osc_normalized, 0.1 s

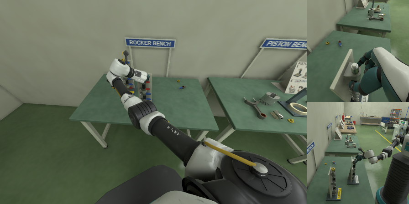R 680 -259 287, 51 -30 -81, -53 -85 -1, 27, tips 15 18 124, 15 77 125, 7 44 67, -10 42 59, -22 40 54. Base. Head -26 44. Camera 87 -39 702, 62 -32 -72, -44 -90 2

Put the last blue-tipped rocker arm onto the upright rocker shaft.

[-0.005, 0.007, 0.005, 0.000, 0.000, 0.000, 0.41, 0.000, 0.000, 0.000, 0.000, 0.000, 0.000, 0.000, -0.004, 0.019, 0.000, 0.000, -0.006, 0.000, 0.000, 0.000, 0.000, 0.000, 0.000, 0.000, 0.000]
